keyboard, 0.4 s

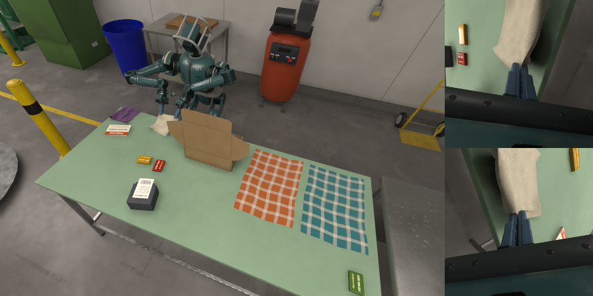R -406 980 1215, -4 70 -72, -25 -70 -67, 2. L -296 977 1175, -44 70 -57, 26 70 66, 2. Base. Camera 1857, 2 74 68, 100 -2 0

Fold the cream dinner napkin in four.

R> d9 f29 w25 x2 L> d10 f29 w24 x2
